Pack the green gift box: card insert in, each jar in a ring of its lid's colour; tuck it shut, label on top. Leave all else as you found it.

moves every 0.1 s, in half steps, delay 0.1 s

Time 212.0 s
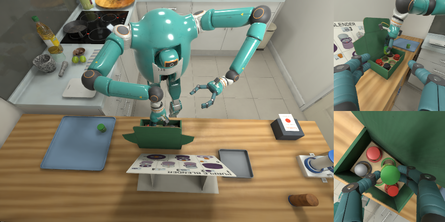C558 R487688341505595470422485439036t500473645i512525646m488527646e411628376 L538666377417521449448500585084t500551645i512450646m488450647e610596449

R501542480
R500550493
R500550500
R500542500498500501500
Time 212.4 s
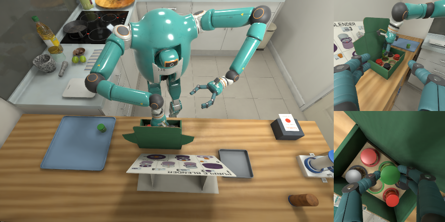C558 R487697337505595470422485439036t500473645i512525646m488527646e413632376 L538666377417521449448500585084t500551645i512450646m488450647e610596449

R500534500
R500530500e503510501
R498528501e503508501
R500524500
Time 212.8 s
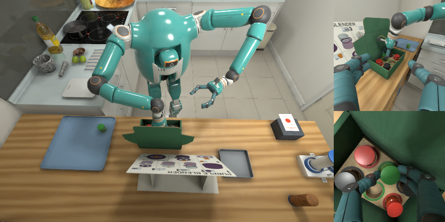C558 R487705337504595470422484440036t500473645i512525646m488527646e414636377 L538666377417521449448500585084t500551645i512450646m488450647e610596449

R500514500
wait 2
R500500500t500511497i500493498m500491498
Rt500504499i500497499m500497499
Rt500499500i500501500m500501500
